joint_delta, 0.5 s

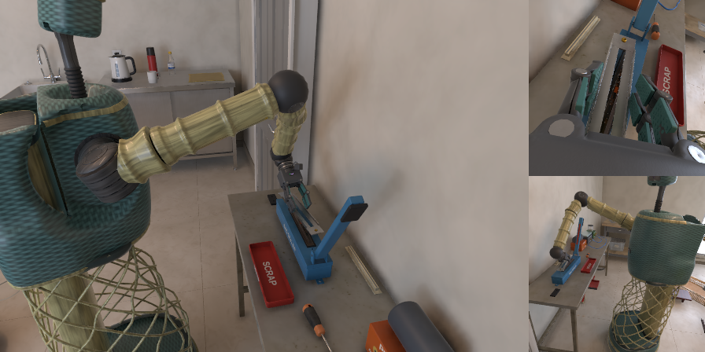R joints 114 15 38 102 -82 -97 -10, 687 -227 148, -12 -81 -58, -99 15 -2, 49. Torso joints 695. Base. Camera 15 -1159 884, 43 77 -47, 87 -49 0

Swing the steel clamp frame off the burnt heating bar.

R505419522517376545407490 B500500500
